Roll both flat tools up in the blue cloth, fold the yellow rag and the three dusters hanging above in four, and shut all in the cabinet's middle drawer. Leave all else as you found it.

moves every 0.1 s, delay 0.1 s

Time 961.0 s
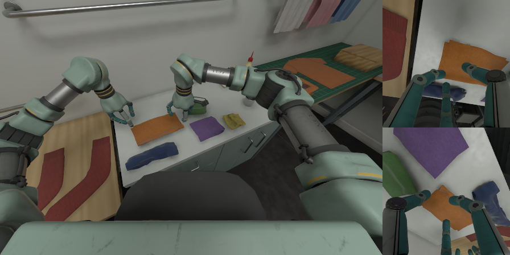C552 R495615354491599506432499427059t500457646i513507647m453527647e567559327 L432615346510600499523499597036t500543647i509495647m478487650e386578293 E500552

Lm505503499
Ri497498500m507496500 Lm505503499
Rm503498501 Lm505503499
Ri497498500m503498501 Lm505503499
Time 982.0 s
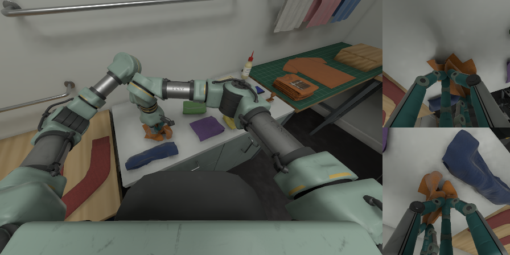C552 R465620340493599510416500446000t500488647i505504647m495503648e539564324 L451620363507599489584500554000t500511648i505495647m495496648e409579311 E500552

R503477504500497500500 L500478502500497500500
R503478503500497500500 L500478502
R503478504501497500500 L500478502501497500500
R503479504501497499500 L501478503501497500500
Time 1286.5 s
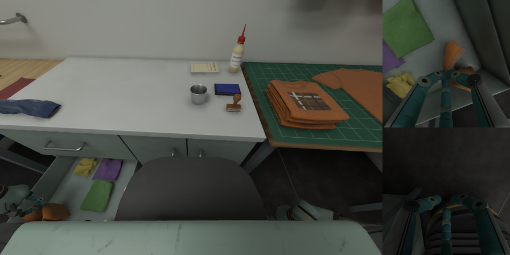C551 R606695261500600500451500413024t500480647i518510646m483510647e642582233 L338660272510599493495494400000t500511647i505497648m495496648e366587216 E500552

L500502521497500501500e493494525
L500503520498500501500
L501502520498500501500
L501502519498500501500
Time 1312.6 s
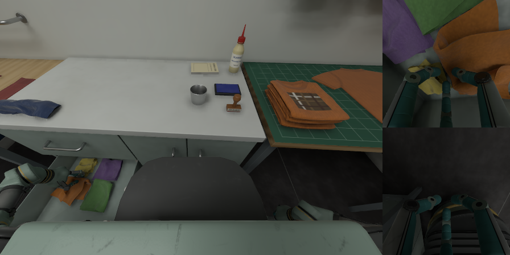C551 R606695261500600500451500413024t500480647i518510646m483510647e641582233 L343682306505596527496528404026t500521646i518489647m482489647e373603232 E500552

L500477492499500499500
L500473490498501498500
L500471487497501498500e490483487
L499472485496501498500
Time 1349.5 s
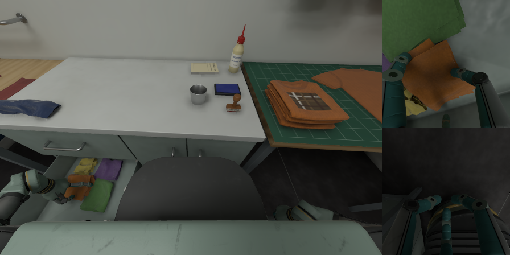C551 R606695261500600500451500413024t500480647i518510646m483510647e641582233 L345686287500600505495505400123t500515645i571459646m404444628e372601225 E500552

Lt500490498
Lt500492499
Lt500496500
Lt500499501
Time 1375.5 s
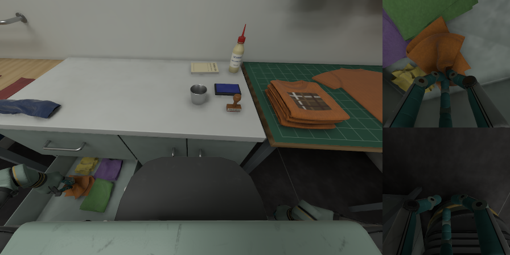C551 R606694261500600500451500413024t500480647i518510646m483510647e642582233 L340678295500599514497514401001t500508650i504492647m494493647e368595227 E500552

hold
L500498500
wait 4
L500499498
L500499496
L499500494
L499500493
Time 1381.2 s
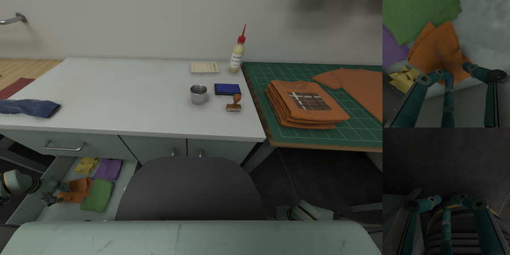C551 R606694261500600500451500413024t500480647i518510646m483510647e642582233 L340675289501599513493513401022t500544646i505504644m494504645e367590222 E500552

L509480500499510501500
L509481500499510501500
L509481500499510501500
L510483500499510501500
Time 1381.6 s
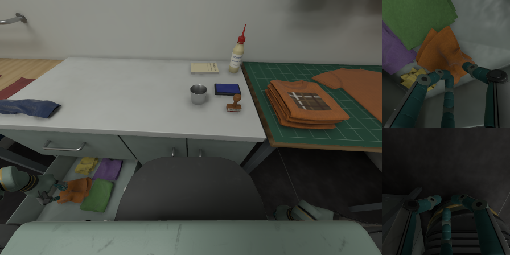C551 R606694261500600500451500413024t500480647i518510646m483510647e642582233 L343669289501599512482512402022t500544646i505504644m494504645e365585220 E500552

L510483500499510501500
L509487500499508501500
L507490499499506501500
L505494499
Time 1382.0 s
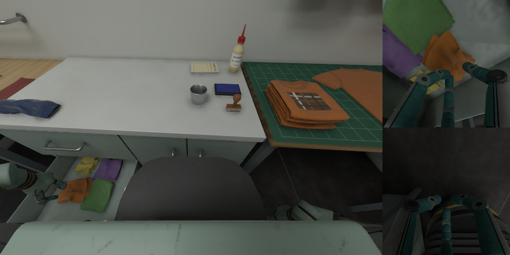C551 R606694261500600500451500413024t500480647i518510646m483510647e642582233 L346665289501599511472511405022t500544646i505504644m494504645e363581219 E500552

L502496500500502500500
hold
hold
hold
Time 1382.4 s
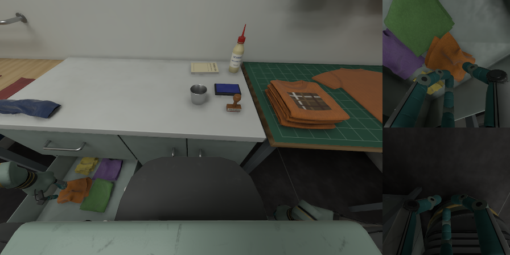C551 R606694261500600500451500413024t500480647i518510646m483510647e642582233 L346664289501599511469510405022t500544646i505504644m494504645e363581219 E500552

L499499499t500486500i500495498m501495497
L497501499499499500500i522484503m480482502
L494503499499498500500t500489500i523484503m479482502
L492504500498497500500i518487503
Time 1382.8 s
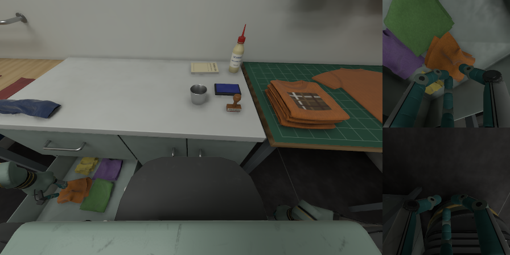C551 R606694261500600500451500413024t500480647i518510646m483510647e642582233 L346664289501599510470510405026t500532647i514495645m486494645e363581220 E500552

L490506500498497500500m492494501
L489508500497497500500
L488509500497496500500
L489509500497496500500i499499500m500499500
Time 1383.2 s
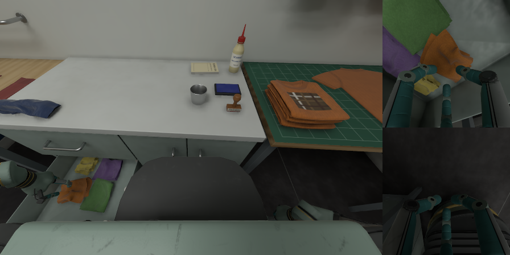C551 R606694261500600500451500413024t500480647i518510646m483510647e642582233 L343666289501600508473508404044t500530647i527486647m474486647e363581222 E500552

L489509500497496501500
L490509500497496501500
L490509500497496501500
L491510500498496500500
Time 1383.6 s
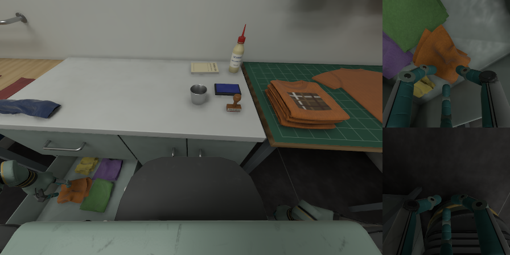C551 R606694261500600500451500413024t500480647i518510646m483510647e642582233 L339670289500600504477504403044t500530647i526485647m474485647e363583227 E500552

L492511500498496500500
L492511500498496500500
L492511500497496500500
L493511500497497500500
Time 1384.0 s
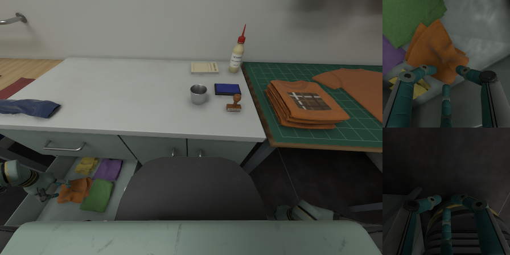C551 R606694261500600500451500413024t500480647i518510646m483510647e642582233 L336674289500600501482501402044t500530647i526485647m474485647e364586231 E500552

L493512500497497500500
L494512500
L495513500498498500500
L497513500
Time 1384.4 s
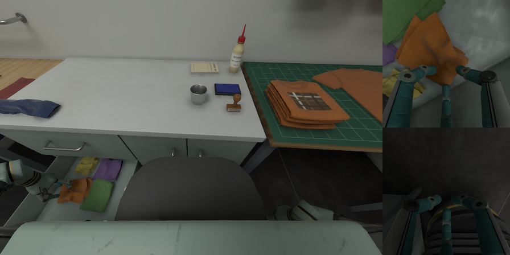C551 R606694261500600500451500413024t500480647i518510646m483510647e642582233 L334678289500600498485498401044t500530647i526485647m474485647e365590235 E500552

L499512500499498501500
L500510500
L500507500
L500505500500500500500
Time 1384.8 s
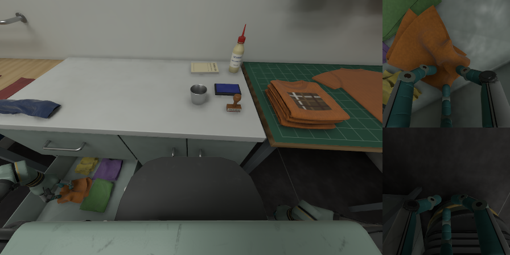C551 R606694261500600500451500413024t500480647i518510646m483510647e642582233 L333682289500600497487497401044t500530647i526485647m474485647e367593237 E500552

hold
hold
hold
hold
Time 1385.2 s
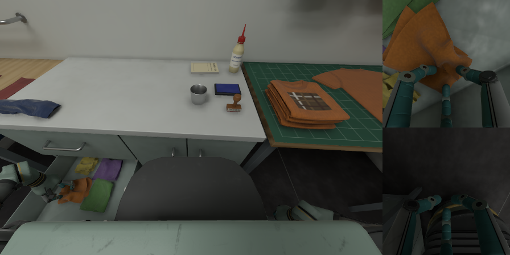C551 R606694261500600500451500413024t500480647i518510646m483510647e642582233 L333684289500600497486497401044t500530647i526485647m474485647e367594238 E500552

L501500499501500500500
hold
L500501499502500500500
L500502499503500500500
L500502499
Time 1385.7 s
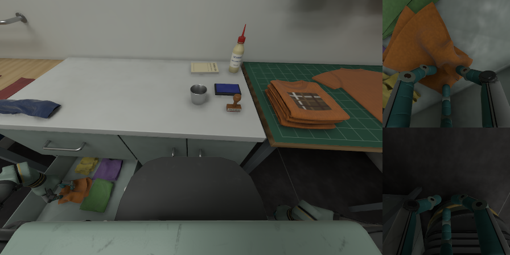C551 R606694261500600500451500413024t500480647i518510646m483510647e642582233 L333684289500600498486498401044t500530647i526485647m474485647e367594237 E500552

L500502499503500500500
L500501500
L500502500502500500500
hold
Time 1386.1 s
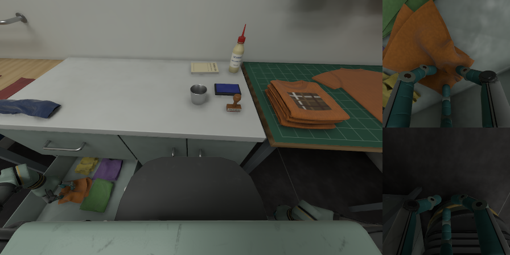C551 R606694261500600500451500413024t500480647i518510646m483510647e642582233 L333685289500600501486501401044t500530647i526485647m474485647e368595236 E500552

hold
hold
Lt500509500
Lt500510501
Lt500511501
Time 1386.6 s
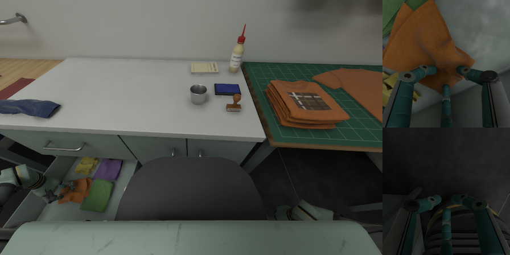C551 R606695261500600500451500413024t500480647i518510646m483510647e641582233 L333685290500600501486501401047t500535646i526485647m474485647e368595236 E500552

Lt500511501
Lt500511500
Lt500509500
hold
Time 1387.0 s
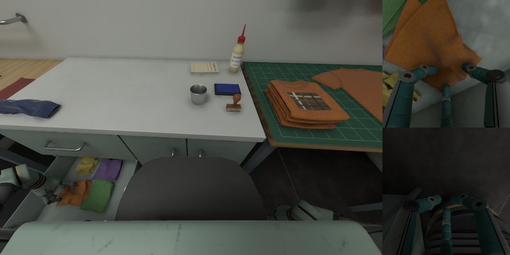C551 R606695261500600500451500413024t500480647i518510646m483510647e641582233 L333685290500600501486501401054t500545646i526485647m474485647e368595236 E500552

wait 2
L501500500
L501500501
L501500502
L501501504
L501500505
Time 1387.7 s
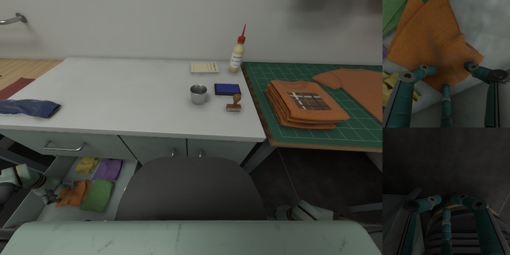C551 R606694261500600500451500413024t500480647i518510646m483510647e641582233 L333685290500600501486501401056t500548646i526485647m474485647e368595237 E500552

L501500505
L501500505
L501500505
L502500506
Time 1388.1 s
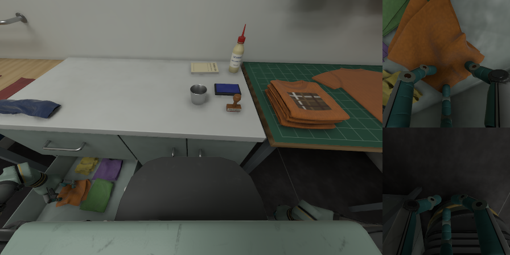C551 R606694261500600500451500413024t500480647i518510646m483510647e641582233 L333685292500600501486501401057t500549646i526485647m474485647e368595238 E500552

L502500506
L501501505
hold
L501500502
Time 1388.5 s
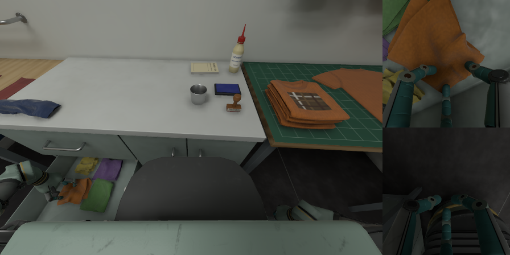C551 R606694261500600500451500413024t500480647i518510646m483510647e641582233 L334685294500600501486501401057t500549646i526485647m474485647e368596240 E500552

L501500501
hold
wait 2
L501496500
L501491500
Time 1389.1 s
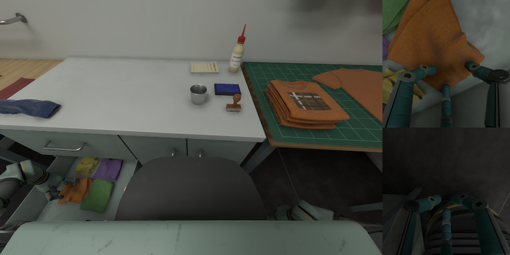C551 R606694261500600500451500413024t500480647i518510646m483510647e641582233 L334685294500600501486501401057t500549646i526485647m474485647e368596240 E500552

L502483500
L503477500
L505473499501503500500
L505472499501506500500
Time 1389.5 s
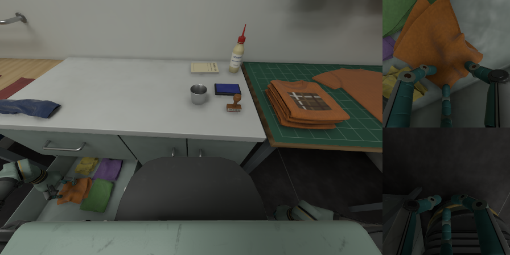C551 R606694261500600500451500413024t500480647i518510646m483510647e642582233 L334681294500600501486501401057t500549647i526485647m474485647e367593238 E500552

L507472499502509500500
L508472500502510500500
L510473500502512500500
L512473501502512500500
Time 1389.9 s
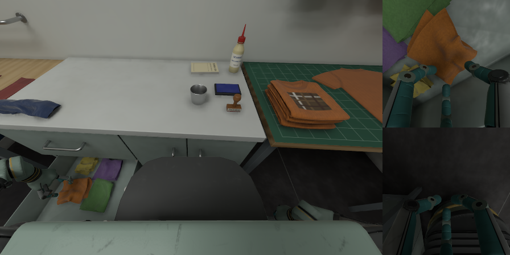C551 R606694261500600500451500413024t500480647i518510646m483510647e642582233 L336672294500600503477503403057t500549647i526485647m474485647e363584233 E500552

L514474501502513500500
L516474501502513500500e494482490
L516475501502512500500
L516477501501512500500
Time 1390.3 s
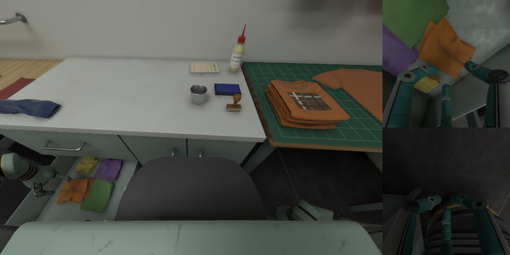C551 R606694261500600500451500413024t500480647i518510646m483510647e642582233 L341664295500600506464505407057t500549647i526485647m474485647e361578229 E500552

L514481501501510500500
L511485501501507500500
L507491500501504500500
hold
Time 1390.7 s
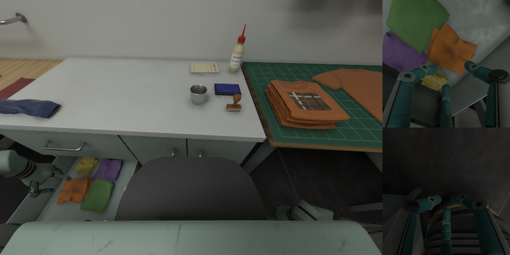C551 R606695261500600500451500413024t500480647i518510646m483510647e642582233 L345658295500600507454506411057t500549647i526485647m474485647e360574227 E500552

hold
hold
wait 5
E509500
E533500
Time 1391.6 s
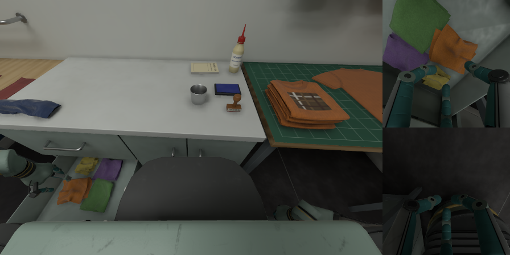C551 R606694261500600500451500413024t500480647i518510646m483510647e642582233 L345657295500600507453507412057t500549647i526485647m474485647e360574227 E500552

E566500
E596500
E610500
E604500
